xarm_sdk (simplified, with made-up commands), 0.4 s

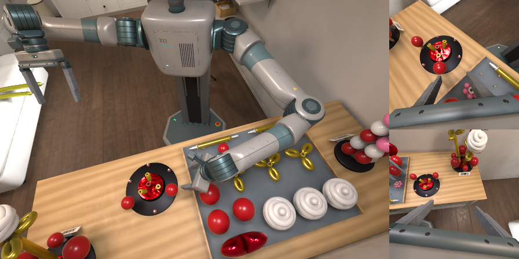R 474 -378 396, 49 9 -87, 17 -98 0, 128. L 621 111 133, -7 -50 -86, -98 18 -2, 78. Base. Camera 832 217 882, -51 -13 -85, -16 99 -6
right.set_servo_cartesian([473.5, -377.7, 395.6, -179.9, -29.8, 9.9])
right.set_gripper_position(850)
left.set_servo_cartesian([620.5, 110.8, 133.2, -178.7, -30.3, -100.8])
left.set_gripper_position(520)
base.move(0.0, 0.0, 0.0)

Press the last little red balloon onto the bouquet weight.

right.set_servo_cartesian([473.5, -377.2, 395.9, -180.0, -29.8, 9.9])
left.set_servo_cartesian([526.5, 180.7, 141.3, -179.7, -30.1, -105.4])
